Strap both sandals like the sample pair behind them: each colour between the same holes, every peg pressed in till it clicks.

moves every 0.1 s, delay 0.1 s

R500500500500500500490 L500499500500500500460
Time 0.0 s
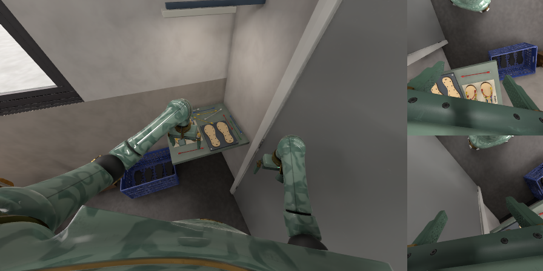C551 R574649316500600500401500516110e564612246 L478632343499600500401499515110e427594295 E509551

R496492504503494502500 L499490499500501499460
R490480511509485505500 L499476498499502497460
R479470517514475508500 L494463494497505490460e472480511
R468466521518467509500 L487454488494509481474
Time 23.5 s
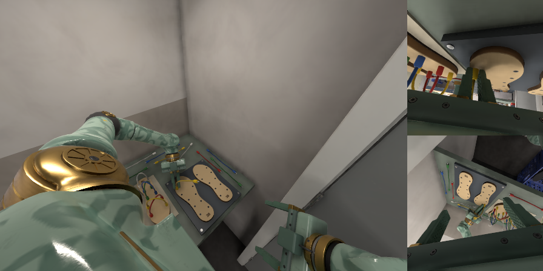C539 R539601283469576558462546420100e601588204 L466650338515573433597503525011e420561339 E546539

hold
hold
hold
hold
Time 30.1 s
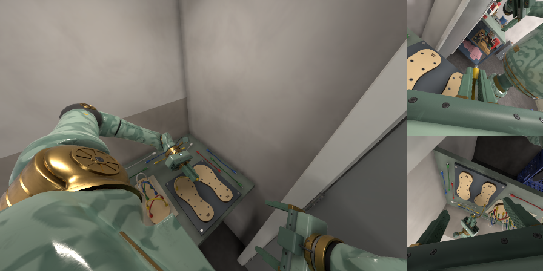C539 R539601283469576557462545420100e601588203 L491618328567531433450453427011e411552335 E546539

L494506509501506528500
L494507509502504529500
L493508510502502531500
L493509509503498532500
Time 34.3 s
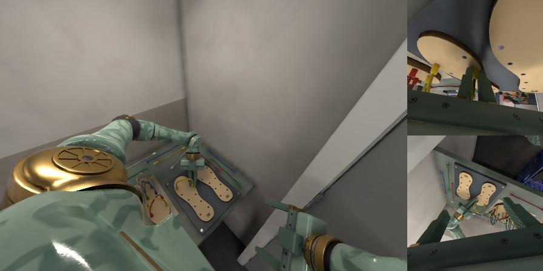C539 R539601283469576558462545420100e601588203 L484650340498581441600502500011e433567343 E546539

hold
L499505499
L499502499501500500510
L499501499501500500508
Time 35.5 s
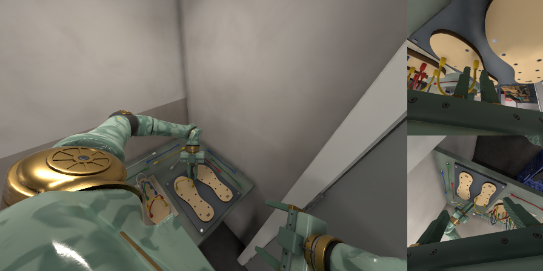C539 R539601283469576557462545420100e601588203 L484641346497581441600500496019e433563344 E546539

L488456495493531491500
L485463483490537488500
L482471474487538486500
L480479467485539485500
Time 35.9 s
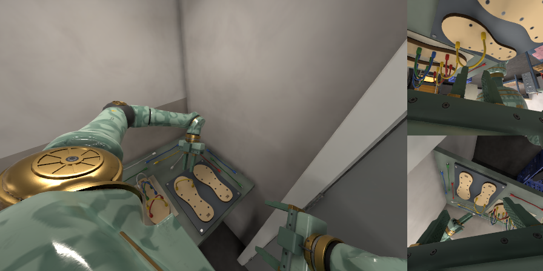C539 R539601283469576557462545420100e601588203 L479624342482576437587483454026e431555345 E546539

L479485464484538483500
L480490462483537482500
L480493460482536482500
L480496459481535481500
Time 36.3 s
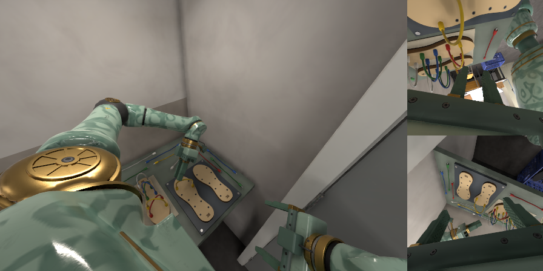C539 R539601283469576557462545420100e601588203 L471618327465568435544451425026e427552344 E546539

L480498459479534480500
L481501459478533479500
L481503459478532478500
L482505459478531477500
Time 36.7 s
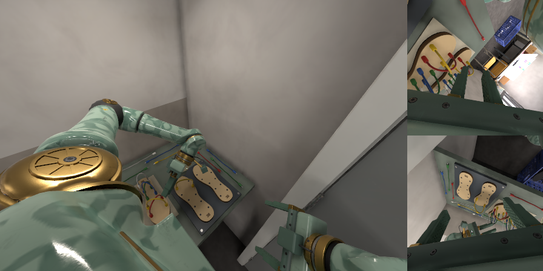C539 R539601283469576557462545420100e601588203 L463618310452561437487424436026e425553343 E546539

L482507459477530477500
L483509459476529477500
L484511460476528476500
L484513461476526475500e504507500
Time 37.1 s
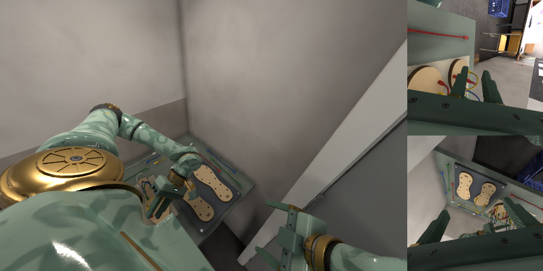C539 R539601283469576557462545420100e601588203 L455621292445557439440422480026e424556342 E546539

L484514461476525475500e504510499
L485516461476525474500
L486519461475525474500
L487523463476523475500
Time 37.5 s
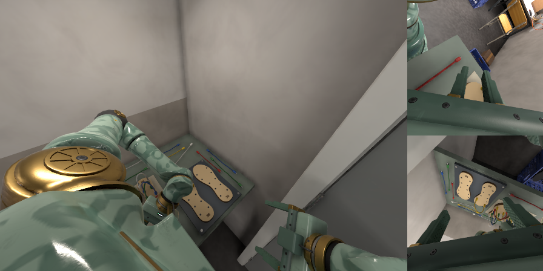C539 R539601283469576557462545420100e601588203 L448628276444557440418453532026e425561341 E546539

L487525467478520476500
L489525474483516480500
L492524481488511486500
L494523488494505493500
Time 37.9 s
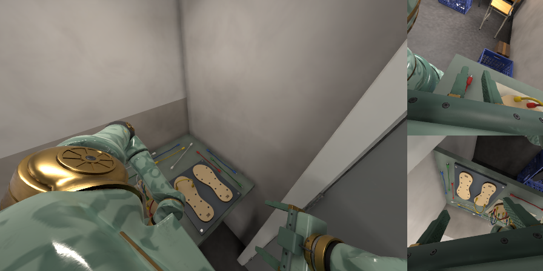C539 R539601283469576557462545420100e601588203 L443638263444556439423493563026e429570340 E546539

L496522494
L498514497500500499500
hold
L500500500
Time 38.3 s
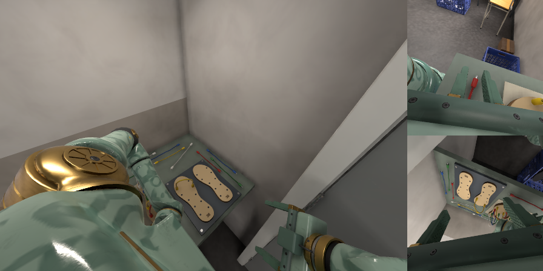C539 R539601283469576557462545420100e601588203 L441646260445556438425499566026e431575338 E546539

hold
L500501501
L498509502500498500500
L496517504500496500500
L497519504
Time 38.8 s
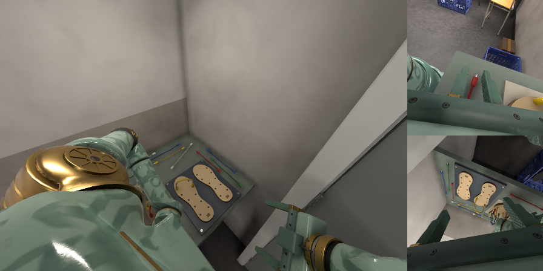C539 R539601283469576557462545420100e601588203 L441649261446556437423498564026e430575338 E546539

L498517501500498500500
L500513500
L500509500
hold
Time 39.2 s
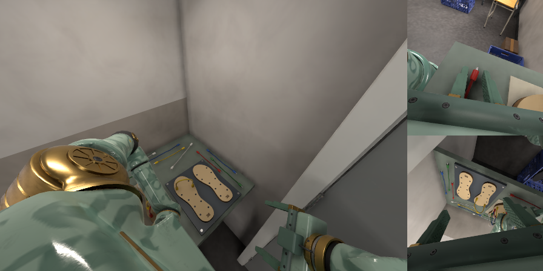C539 R539601283469576557462545420100e601588203 L440655262448556436422499562026e430578336 E546539

hold
L500502500501500500474
hold
hold
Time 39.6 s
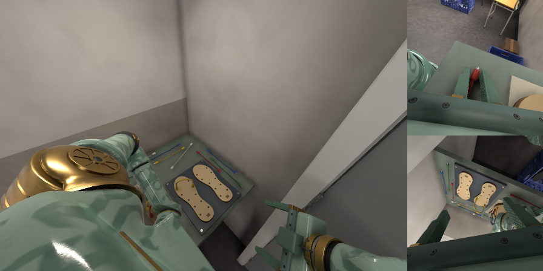C539 R539601283469576557462545420100e601588203 L440655262448556436422498562012e431578336 E546539

hold
hold
hold
L499491502
L501478504502500500500
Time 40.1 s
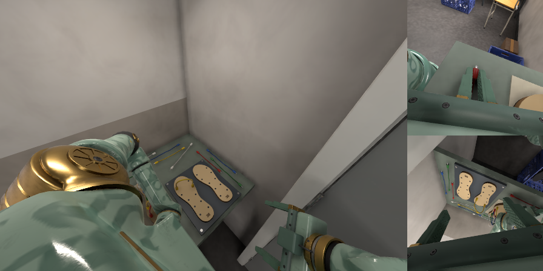C539 R539601283469576557462545420100e601588203 L440655262448556436422498562011e431578336 E546539

L509465510505500503500
L519458518509498506500
L526455526513488510500
L529456530515478512500
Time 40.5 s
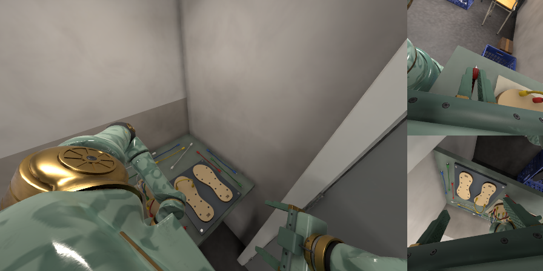C539 R539601283469576558462545420100e601588203 L446640268447560440420488559011e429571339 E546539

L529459532515469513500
L529461533514464514500
L529464533513461516500
L528468532511460516500
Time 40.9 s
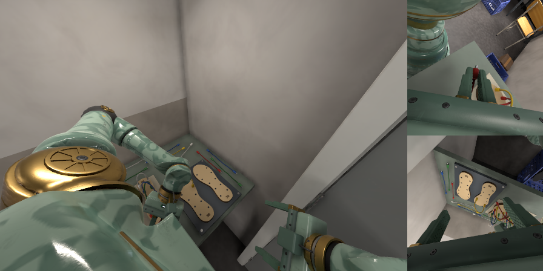C539 R539601283469576558462545420100e601588203 L457625280462565434408465519011e419556339 E546539

L525472531509459515500
L523475530508459514500
L522479530508458513500
L520481530507458513500
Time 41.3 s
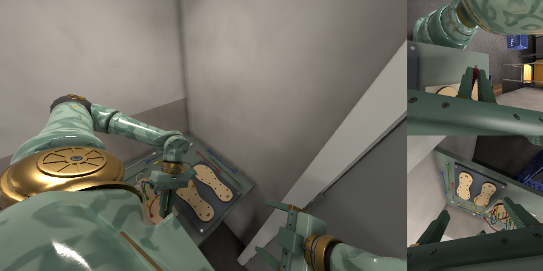C539 R539601283469576557462545420100e601588203 L470612294492570429429446454011e409546334 E546539

L517484529506458512500
L515487528506459512500
L513490526507461512500e484493484
L512493525507463511500
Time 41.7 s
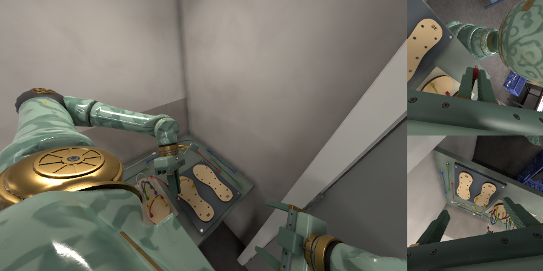C539 R539601283469576557462545420100e601588203 L476606305516577438473443422011e401539327 E546539

L510496523506465511500
L507498522505467512500
L506500521505469512500
L506502521505470513500
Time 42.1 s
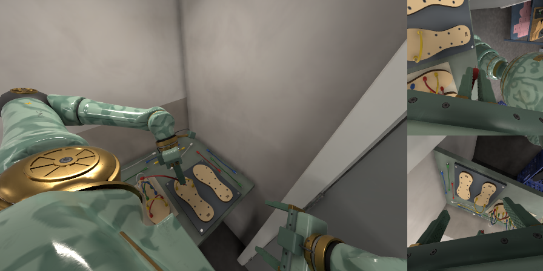C539 R539601283469576557462545420100e601588203 L480604316529586458526451417011e397537323 E546539

L505505522503469515500
L503508523502468517500
L501513526500467520500
L500518529496466523500
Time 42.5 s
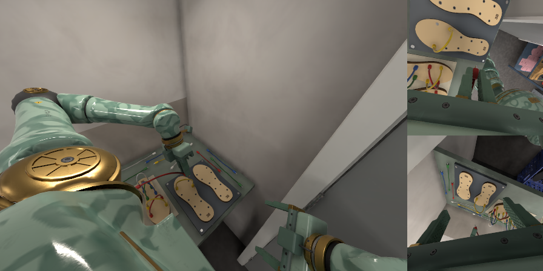C539 R539601283469576557462545420100e601588203 L482607327522595477575469442011e400538326 E546539

L498525531491466525500
L496532531486468524500
L494538528482474519500
L493540523481480513500e529517516
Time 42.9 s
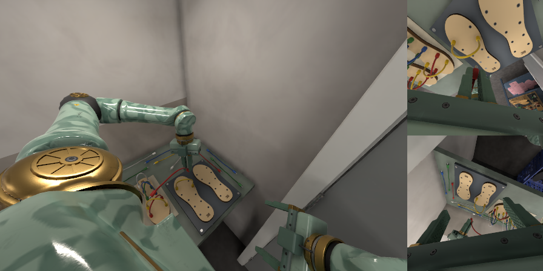C539 R539601283469576557462545420100e601588203 L481619340501594467599495487011e413546337 E546539

L494537517485487507500
L496530512489494503500
L497526507492500501500
L498524505494503501500
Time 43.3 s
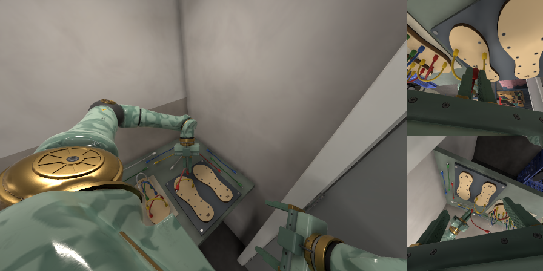C539 R539601283469576557462545420100e601588203 L479632346499586449600503504011e424553342 E546539

L499523503496503500500
L499522501498502500500
L499513500
L499504500
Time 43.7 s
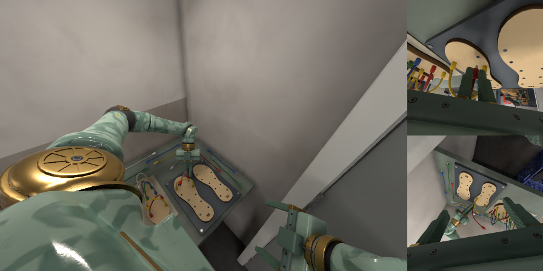C539 R539601283469576557462545420100e601588203 L478642348496582443600504500011e431559344 E546539

hold
hold
hold
hold
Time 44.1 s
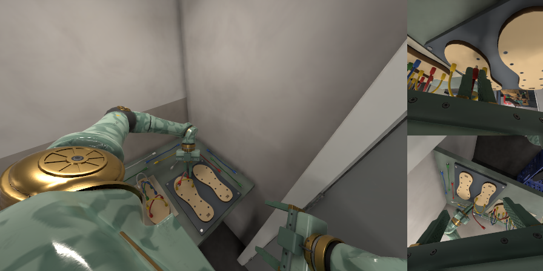C539 R539601283469576557462545420100e601588203 L478643348496582443600504500011e431559344 E546539

hold
hold
hold
hold
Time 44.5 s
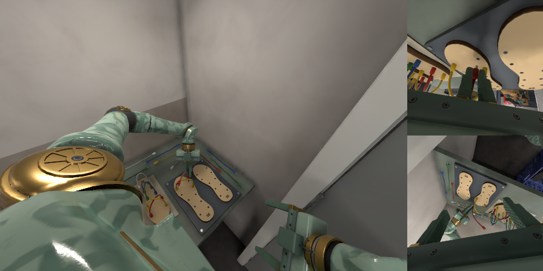C539 R539601283469576557462545420100e601588203 L478643348496582443600504500011e431559344 E546539

hold
L501505500500500501500
L501510500
L500510499
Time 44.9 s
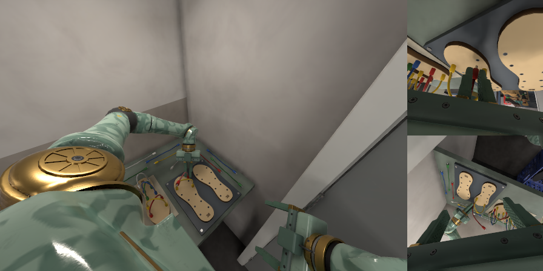C539 R539601283469576557462545420100e601588203 L478644348496582443600505500011e432560344 E546539

L500507499
L500505500
L500504500
L500503500
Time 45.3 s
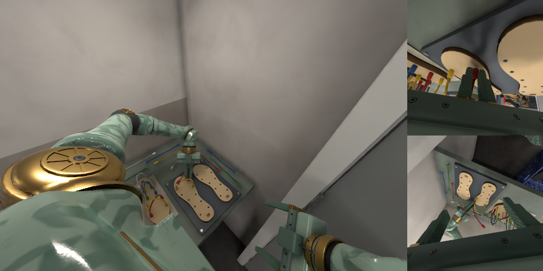C539 R539601283469576557462545420100e601588203 L479648348496582443600505500011e434562344 E546539

hold
hold
L500501500500500500500
hold
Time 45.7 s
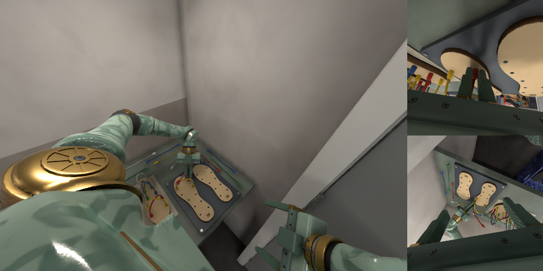C539 R539601283469576558462545420100e601588203 L478648348496582443600505500011e434562344 E546539

hold
L500504499
L500507499
L500510499
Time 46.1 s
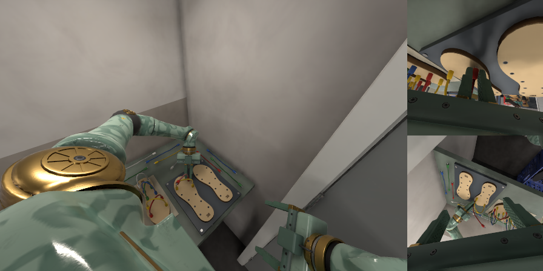C539 R539601283469576558462545420100e601588203 L479649348496582442600505500011e434562344 E546539

L500511498
hold
L500508499
hold
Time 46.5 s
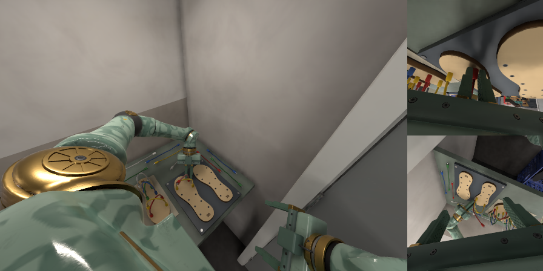C539 R539601283469576558462545420100e601588204 L479650349496581442600505500011e435564345 E546539

hold
L499504499
L499501499501500500510
L500501499501500500508
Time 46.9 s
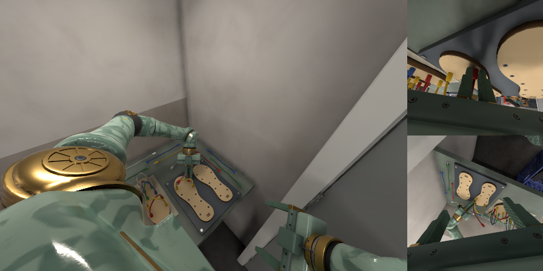C539 R539601283469576557462545420100e601588203 L479650348496581442600505500011e435563344 E546539

hold
hold
hold
L500500499
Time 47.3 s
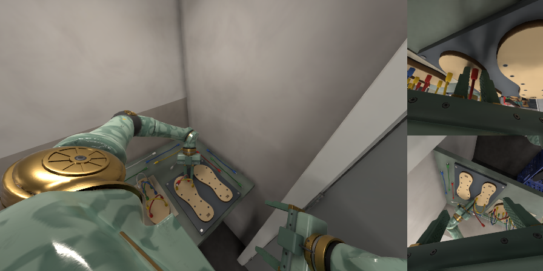C539 R539601283469576557462545420100e601588203 L479650348496582443600505500019e435563344 E546539

L499497500
L500489507
L501480514
L502472519
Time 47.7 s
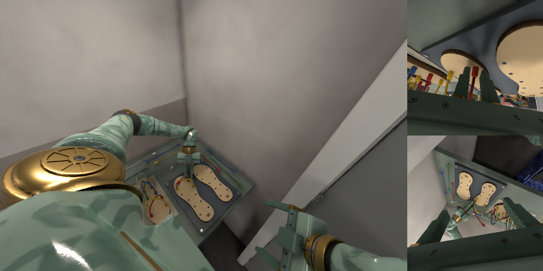C539 R539601283469576558462545420100e601588203 L479647350496582443600505500019e435562344 E546539

L503466520500502500500
L510458515501507497500
L520454507502514492500
L526460498504524487500
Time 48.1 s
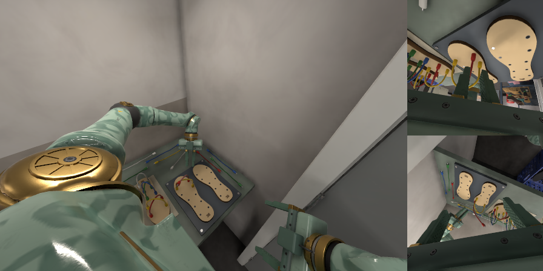C539 R539601283469576557462545420100e601588203 L481634357495582443600503496019e435556346 E546539

L528469489505533482500
L525475481507538481500
L518476475509536484481
L501477466510527491500
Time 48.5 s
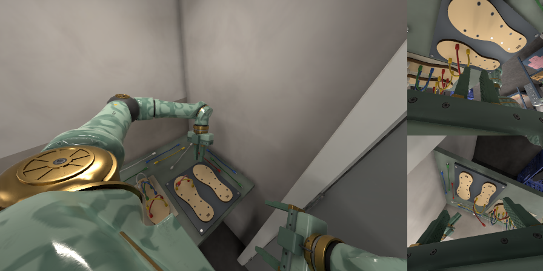C539 R539601283469576557462545420100e601588203 L493618352491589455582481446019e435551347 E546539

L484481460511516498500
L476493465510505502500
L476507474508498504500
L483518485505497504500
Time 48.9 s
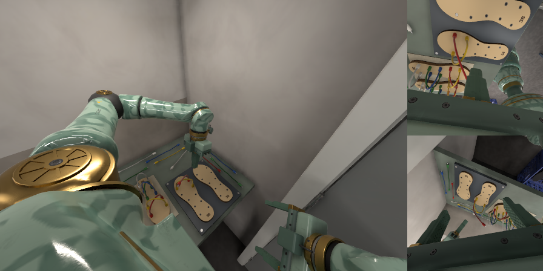C539 R539601283469576558462545420100e601588203 L488613339487595471568487428000e426547344 E546539

L491524493502498502500
L497528498
L498527499500499500500
L489517498500498500500
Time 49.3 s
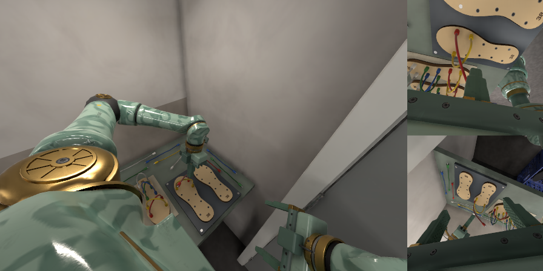C539 R539601283469576557462545420100e601588203 L484624334484595475571493430000e424549343 E546539

L479506497500497499500
L474501501500496499500
L473500506500495500500
L475500512500495500500
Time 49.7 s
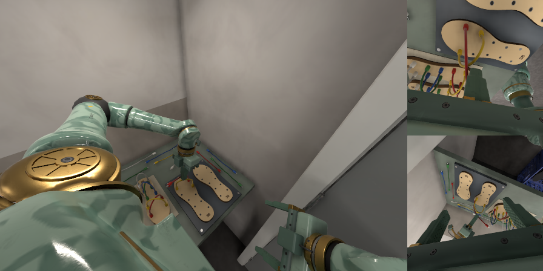C539 R539601283469576558462545420100e601588203 L475627335486596474574493433000e418548340 E546539

L478499517500495500500
L481499521500494500500
L486500524500494500500
L493500525500495500500
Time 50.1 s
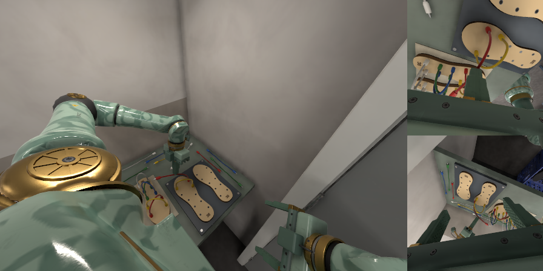C539 R539601283469576557462545420100e601588203 L467627341488596473579492439000e410545335 E546539

L497499523500496500500
L499499514
L500500504
hold
